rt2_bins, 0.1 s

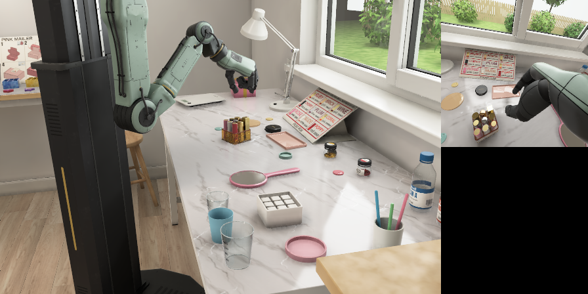R 244 397 216, -11 41 -91, 96 26 0, 21, tips 19 28 148, 20 84 150, 8 53 89, -14 48 79. Base. Camera 793 -1015 553, -39 85 -34, 91 41 -3

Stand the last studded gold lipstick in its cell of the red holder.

1 128 128 128 128 128 128 209 128 128 128 128 128 128 128 128 128 128 128 128 128 128 128
